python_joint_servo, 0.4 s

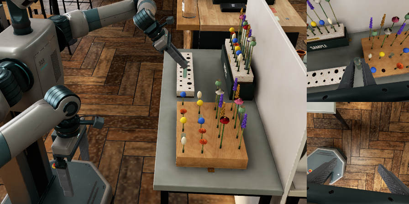R joints 103 83 -82 133 -74 104 -127, 378 -423 187, 0 0 -100, 0 -100 0, 128. L joints 93 46 -78 128 60 -96 82, 632 214 221, 64 6 -76, 9 -100 0, 20. Torso joints 585. Base. Camera 715 -1048 926, -14 80 -58, 99 16 -1
right.servo_j([1.790, 1.448, -1.423, 2.327, -1.296, 1.813, -2.225])
right.gripper.move(0.128)
left.servo_j([1.626, 0.801, -1.368, 2.232, 1.042, -1.677, 1.437])
left.gripper.move(0.020)
torso.move(0.585)
base.move(0.000, 0.000, 0.000)

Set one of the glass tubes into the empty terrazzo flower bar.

right.servo_j([1.792, 1.447, -1.422, 2.326, -1.294, 1.815, -2.225])
left.servo_j([1.595, 1.146, -1.345, 2.219, 1.083, -1.476, 1.147])
left.gripper.move(0.017)
torso.move(0.584)
